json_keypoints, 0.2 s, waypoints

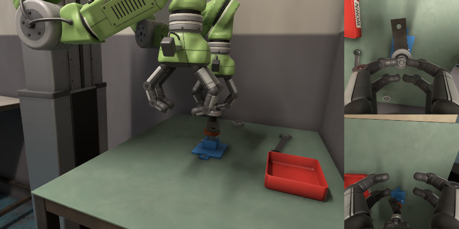R 288 -205 150, 0 0 -100, -99 11 0, 47, tips 18 -31 131, 18 31 130, -18 32 131, -18 -32 131. L 337 8 117, 0 0 -100, -100 2 0, 14, tips 18 15 130, 18 -15 131, -18 -10 128, -18 10 128. Base. Camera 373 -646 260, -22 94 -25, 97 24 3
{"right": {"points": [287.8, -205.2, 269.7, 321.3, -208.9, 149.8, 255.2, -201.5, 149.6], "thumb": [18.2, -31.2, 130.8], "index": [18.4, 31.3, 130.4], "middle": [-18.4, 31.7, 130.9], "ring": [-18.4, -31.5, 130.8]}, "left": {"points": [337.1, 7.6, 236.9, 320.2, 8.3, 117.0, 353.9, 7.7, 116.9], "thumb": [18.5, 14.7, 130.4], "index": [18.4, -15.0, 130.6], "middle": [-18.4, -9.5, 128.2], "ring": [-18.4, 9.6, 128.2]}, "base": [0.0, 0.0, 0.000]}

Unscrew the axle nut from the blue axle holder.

{"right": {"points": [287.6, -205.2, 269.8, 321.2, -209.1, 150.0, 255.1, -201.6, 149.7], "thumb": [18.2, -31.9, 131.1], "index": [18.4, 31.2, 130.6], "middle": [-18.4, 31.7, 131.0], "ring": [-18.4, -31.6, 130.9]}, "left": {"points": [328.3, 5.4, 237.0, 319.2, 0.8, 117.0, 336.6, 10.7, 117.0], "thumb": [18.5, 9.5, 127.5], "index": [18.4, -5.4, 125.7], "middle": [-18.4, -5.8, 126.5], "ring": [-18.4, 5.8, 126.6]}, "base": [0.1, 0.0, 0.000]}
